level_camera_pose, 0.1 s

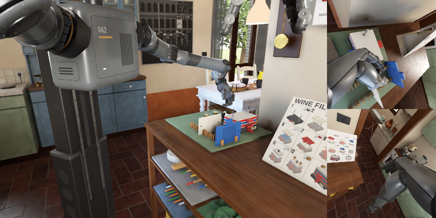R 172 -22 401, 0 100 0, 90 0 -43, 96, tips 17 -13 122, 29 106 123, 6 107 125, -18 107 121. L 337 310 1123, -39 30 -87, -68 -73 5, 17, tips 17 -30 124, 25 -64 125, 6 -64 124, -14 -64 121. Base. Camera 499, -1 30 95, 100 3 0
R543494350500600500590500457096t500500500i500500500m500500500r500500500 L584578531461530413432427505017t500500500i500500500m500500500r500500500 B500500500

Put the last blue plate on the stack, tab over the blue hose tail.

L582576524449536421423440522018i500499500
